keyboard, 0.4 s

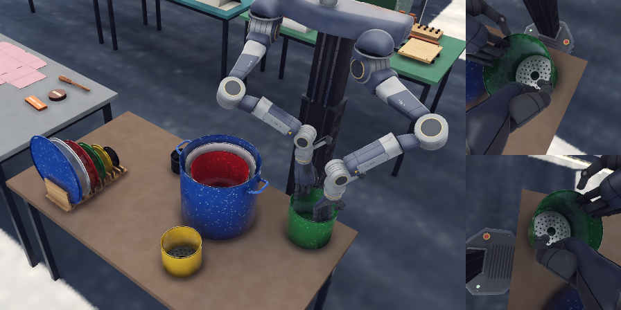R 318 1172 1274, -17 82 54, 36 56 -74, 0, tips 51 86 77, 21 102 126, 4 100 125, -12 101 123, -40 111 97. L 416 1170 1046, 28 82 -50, 29 -57 -77, 6, tips 51 -87 77, 21 -107 124, 4 -107 124, -12 -107 122, -30 -109 99. Base. Camera 1345, 3 64 77, 100 -5 0

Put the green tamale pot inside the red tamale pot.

R> a6 f2 w15 ring 0 -1 0 L> d6 s16 x6 thumb -1 0 0 index 0 5 2 middle -2 3 2 ring -1 2 0
